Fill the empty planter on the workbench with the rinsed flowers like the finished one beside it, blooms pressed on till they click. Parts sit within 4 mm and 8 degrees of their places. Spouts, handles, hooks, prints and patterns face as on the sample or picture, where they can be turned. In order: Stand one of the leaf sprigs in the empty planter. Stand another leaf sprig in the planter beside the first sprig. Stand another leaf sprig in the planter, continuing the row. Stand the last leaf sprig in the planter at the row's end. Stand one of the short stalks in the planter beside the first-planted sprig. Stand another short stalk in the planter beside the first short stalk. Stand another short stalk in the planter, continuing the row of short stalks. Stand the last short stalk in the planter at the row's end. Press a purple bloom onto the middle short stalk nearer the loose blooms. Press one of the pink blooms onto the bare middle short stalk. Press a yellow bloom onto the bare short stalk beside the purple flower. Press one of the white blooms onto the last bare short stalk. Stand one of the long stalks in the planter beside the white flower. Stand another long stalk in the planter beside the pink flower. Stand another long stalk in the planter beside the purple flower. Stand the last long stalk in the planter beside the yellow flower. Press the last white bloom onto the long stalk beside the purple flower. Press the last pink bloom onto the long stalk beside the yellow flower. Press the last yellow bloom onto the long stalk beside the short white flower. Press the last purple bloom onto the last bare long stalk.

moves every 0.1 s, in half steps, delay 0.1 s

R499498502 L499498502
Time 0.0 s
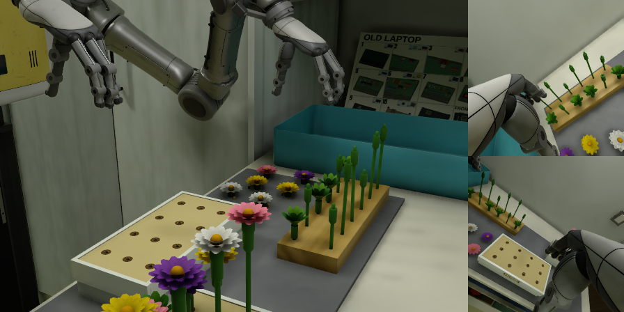C520 R443543447500600500586500448104t509490633i525612635m507613635r489613631e373508390 L534557503500600500414500551104t509510633i525388635m506387635r489387631e481571566

L496502503
L490518506504498497500
L478542511508496493500e476534507
L461570518515494490500e458556511
L442590523519492485500e439576517
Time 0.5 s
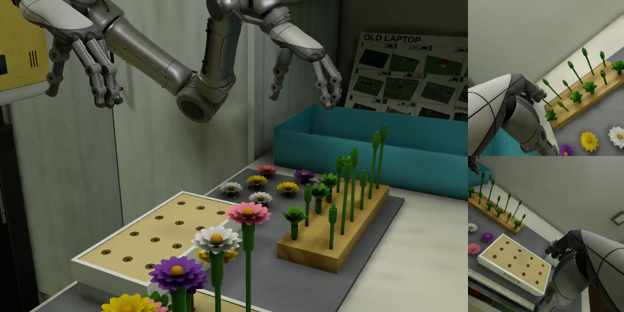C520 R443543447500600500586500448104t509490633i525612635m507613635r489613631e373508390 L533561504502600502414500550104t509510633i525388635m506387635r489387631e479574567

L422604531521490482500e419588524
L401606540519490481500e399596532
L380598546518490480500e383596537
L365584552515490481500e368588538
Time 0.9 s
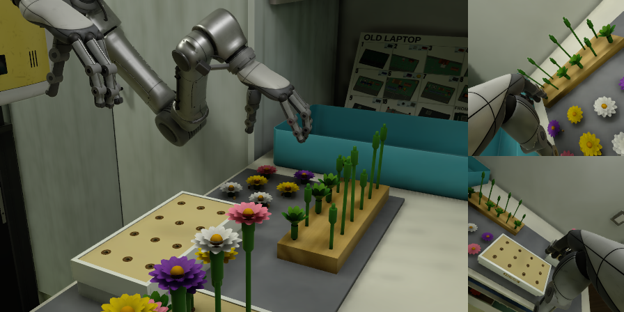C520 R443543447500600500586500448104t509490633i525612635m507613635r489613631e373508390 L518582511513598516411505545104t509510633i525388635m506387635r489387631e463592572

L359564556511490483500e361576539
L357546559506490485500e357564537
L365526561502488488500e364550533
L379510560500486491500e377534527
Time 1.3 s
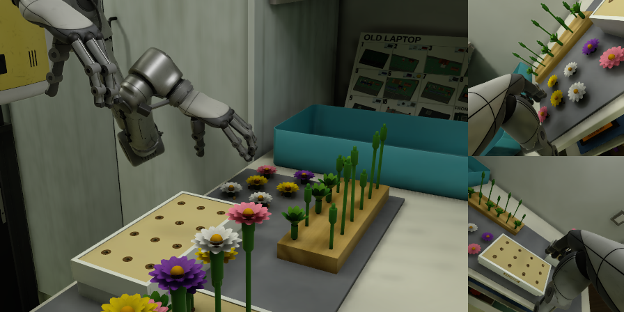C520 R443543447500600500586500448104t509490633i525612635m507613635r489613631e373508390 L491595522525594524409515539104t509510633i525388635m506387635r489387631e434608581

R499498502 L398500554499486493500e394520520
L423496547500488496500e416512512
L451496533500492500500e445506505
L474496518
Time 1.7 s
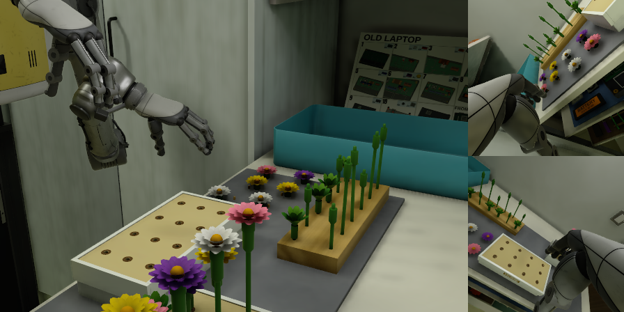C520 R443543447500600500586500448104t509490633i525612635m507613635r489613631e373508389 L468596534529592525407521530104t509510633i525388635m506387635r489387631e409614587

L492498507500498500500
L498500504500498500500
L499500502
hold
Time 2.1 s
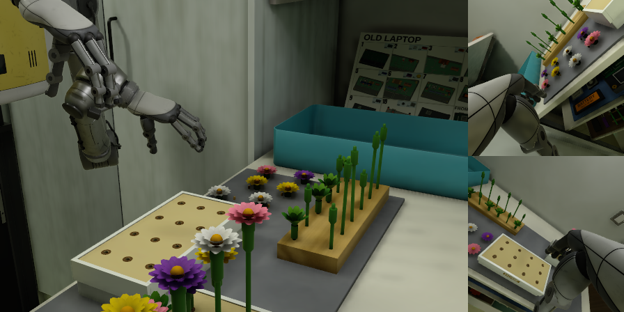C520 R443543447500600500586500448104t509490633i525612635m507613635r489613631e373508389 L466596535529592526407521528104t509510633i525388635m506387635r489387631e407614588

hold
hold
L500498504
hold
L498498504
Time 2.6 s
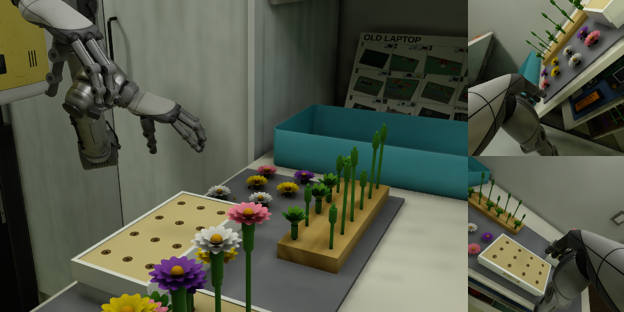C520 R443543447500600500586500448104t509490633i525612635m507613635r489613631e373508389 L466596535528592526406521528104t509510633i525388635m506387635r489387631e407614587

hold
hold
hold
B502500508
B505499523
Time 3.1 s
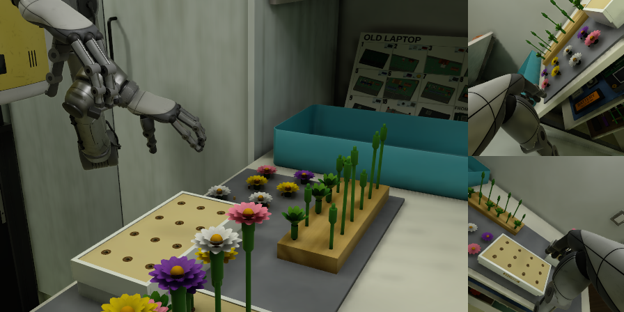C520 R443543447500600500586500448104t509490633i525612635m507613635r489613631e373508389 L466596536528592526406521528104t509510633i525388635m506387635r489387631e407614587

B508499541
B511498555
B513499565
B514498569
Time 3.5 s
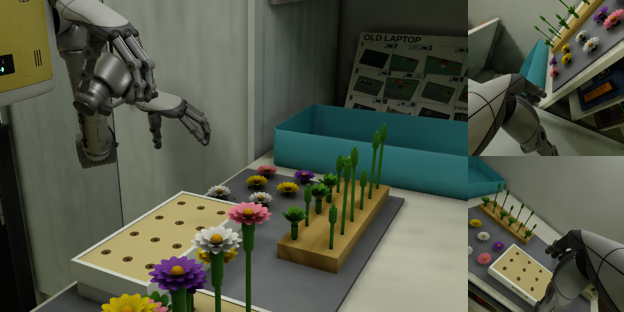C520 R457543456500600500591500459104t509490633i525612635m507613635r489613631e391508390 L469596547525592529404521516104t509510633i525388635m506387635r489387631e405614590

B513499567
B512498559
B509499547
B506499531
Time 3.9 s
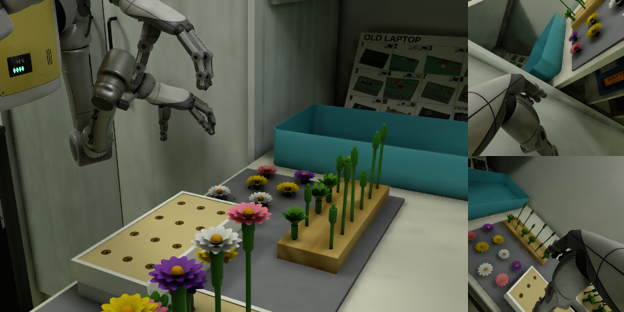C520 R475543473500600500597500477104t509490633i525612635m507613635r489613631e424508397 L471596565519592533402521499104t509510633i525388635m506387635r489387631e399614596

hold
hold
hold
hold
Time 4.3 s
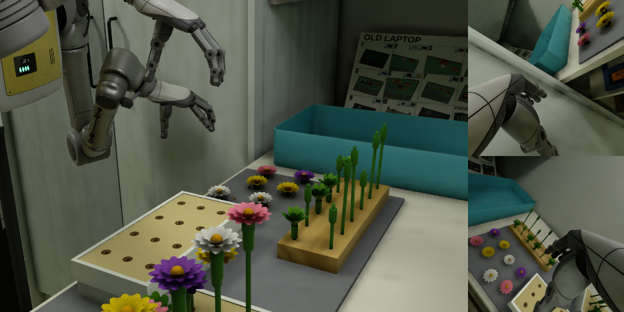C520 R478543477500600500598500480104t509490633i525612635m507613635r489613631e433508400 L470595569518592534402521495104t509510633i525388635m506387635r489387631e397614597

hold
hold
hold
hold
hold
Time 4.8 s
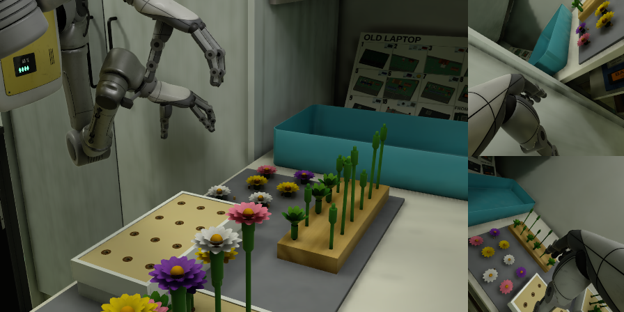C520 R479543477500600500598500480104t509490633i525612635m507613635r489613631e432508400 L470596569518592534402521495104t509510633i525388635m506387635r489387631e398614597

Ri498500500m499491500r500498500
Ri496500500m498468493r499474500
Ri493500500m499444471r499442481
Ri494500499m501449453r500437454
Rm502470455r501462446
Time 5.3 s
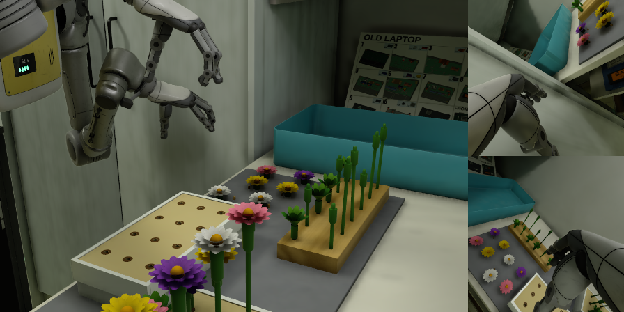C520 R478543477500600500598500480089t509490633i521612635m504577626r487582629e432508400 L470596569518592534402521495104t509510633i525388635m506387635r489387631e397614597

Ri498502499r502488464
Rm500498490
Rr501500493
R503500499t501504501i500499500
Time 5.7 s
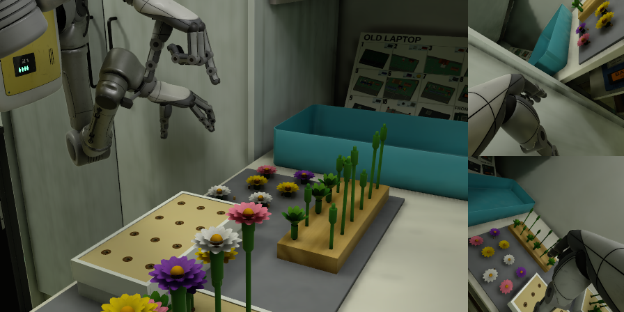C520 R478543477500600500598500480072t509490633i516609635m506547581r489543576e432508400 L470596569518592534402521495104t509510633i525388635m506387635r489387631e397614597

R512508491t501507501i500495501
R527520480500502500500t502510501i500493500
R542530468500504500500t502510500i500494499
R554538459t502509500
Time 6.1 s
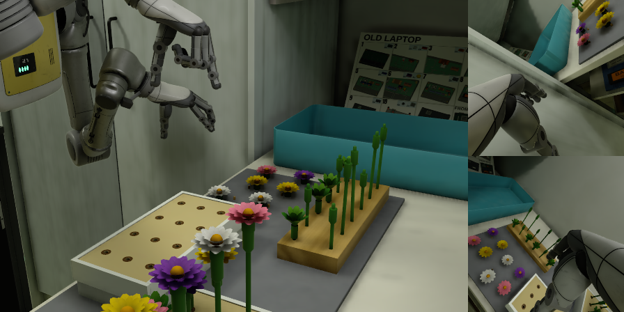C520 R481545475499600500598501480062t510497634i516602637m506547580r490544571e431509399 L470596569518592534402521495104t509510633i525388635m506387635r489387631e398614597

R564546453499504497500t502509500i500495499
R568550450499506497500t502510500i500493500
R571554448t502510500i500490500
R571554448501504498500t500499500i500499500
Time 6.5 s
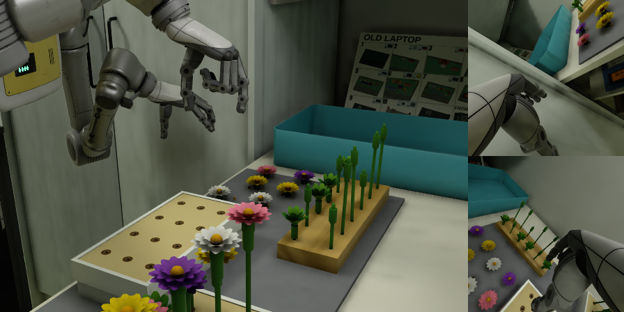C520 R494554466499600500597501477046t512509634i517595636m506547580r490544571e428515396 L470596568518592534402521495104t509510633i525388635m506387635r489387631e398614597

R571556448499506497500t500507500i500491500m500500499r500500499
R571556448499506497500t500499500i500499500m501500500r499500500
R571558448499504497500t501502500i500496500
R567556452499504497500t500497500i500499500r500500501
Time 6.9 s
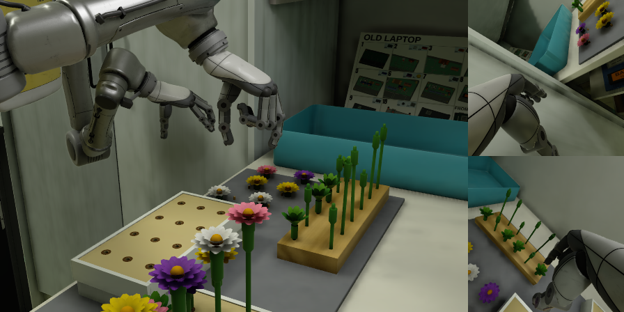C520 R509566454499600500596501473036t513515634i517586636m506547580r489544571e427521396 L470596568518592534402521495104t509510633i525388635m506387635r489387631e397614597

R557554458499504497500t500509499i501487499m500500498r500500499
R548546467499504497500t500499500i500499500m499500500r501500500
R533538477t500501500
R521530486m500500501r500500501
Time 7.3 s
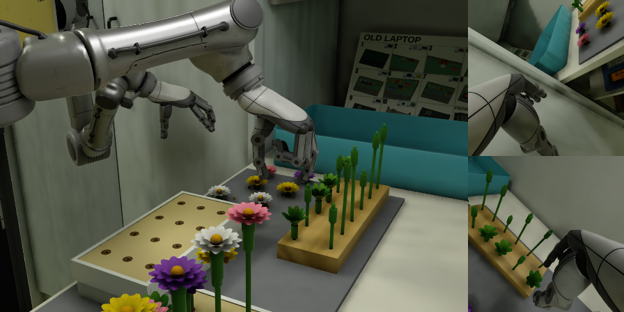C520 R522577445499600500596501471029t513518634i517579635m507547579r489544571e429527398 L470596568518592534402521495104t509510633i525388635m506387635r489387631e397614597

R510520494
R504510500
hold
hold
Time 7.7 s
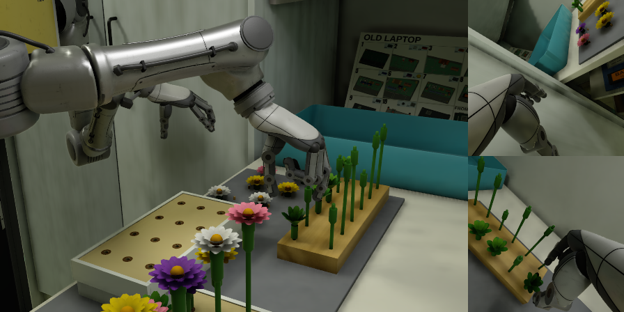C520 R525583443500600500596500470034t513516634i517585636m507547580r489544572e430529399 L470596568518592534402521495104t509510633i525388635m506387635r489387631e397614597

hold
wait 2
R498494504
hold
hold
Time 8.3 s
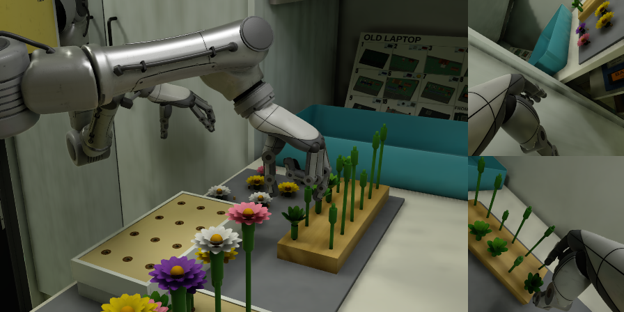C520 R525582443500600500596500470034t513516634i517585636m507547580r489544572e430529399 L470596568518592534402521495104t509510633i525388635m506387635r489387631e397614597

R496498503
hold
hold
R499510502500502500500
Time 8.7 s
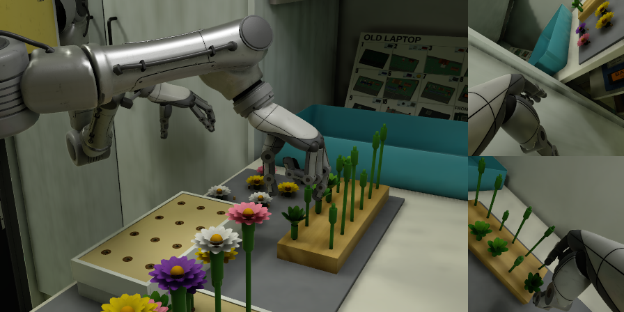C520 R525582443500600500596500470034t513516634i517585636m507547580r489544572e430529399 L470596568518592534402521495104t509510633i525388635m506387635r489387631e397614597

R499522502
R498532504e498524504
R499534502e501530507
R499528502e500520504
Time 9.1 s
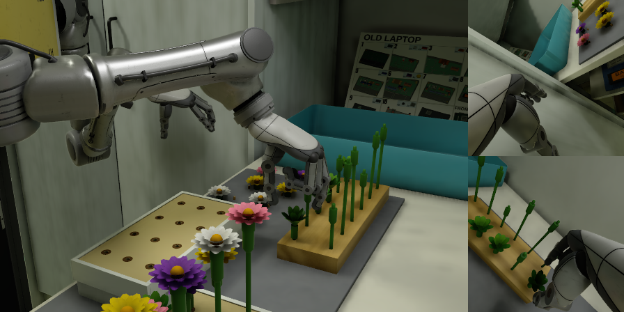C520 R525587443500600500595500470034t513516634i517585636m507547580r489544572e430532399 L470596569518592534402521495104t509510633i525388635m506387635r489387631e397614597

R498518504e499510502
R496508503
hold
R499498502
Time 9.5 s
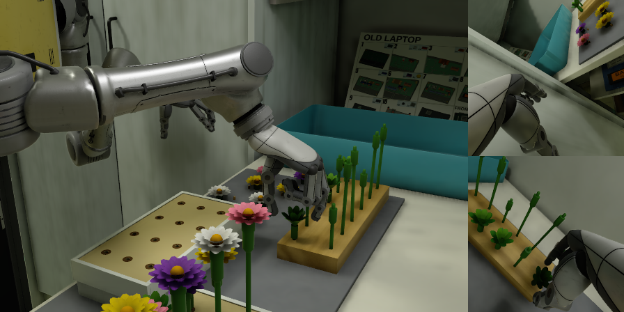C520 R525591443500600500595500470034t513516634i517585636m507547580r489544572e429534400 L470596568518592534402521495104t509510633i525388635m506387635r489387631e397614597

Rt501503500i500498500
Rt501506500i500495500
hold
Rt501504500i500494500
Rt501503500i500494500
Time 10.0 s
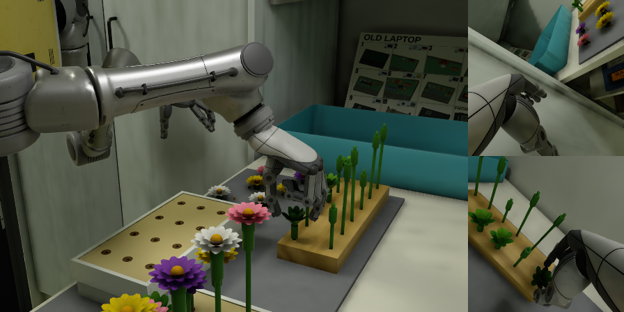C520 R525591443500600500595500470027t514521634i517581636m507547580r489544572e429535400 L470596568518592534402521495104t509510633i525388635m506387635r489387631e397614597

Rt501503500i500494500
Rt500501500i500498500
Rt500505499i500494499m500500498r500500498
Rt500506499m500500496r500500497
